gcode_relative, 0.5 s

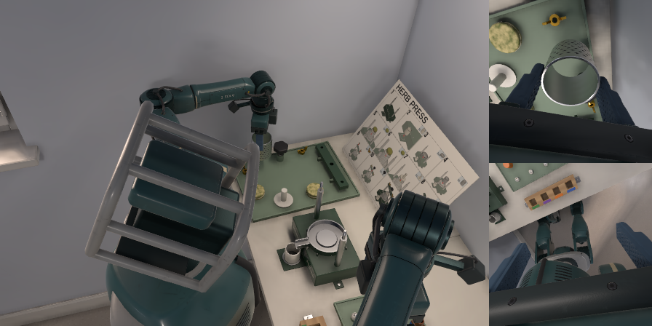R 327 -132 511, 0 0 -100, 0 -100 0, 110. L 226 629 134, 1 0 -100, 24 97 1, 65. Base. Camera 121 -436 1151, 3 69 -73, 100 -6 -1

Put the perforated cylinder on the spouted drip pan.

T2 G91 G1 X29.3 Y-67.0 Z67.9 A-0.2 B0.0 C-0.9 S54.0
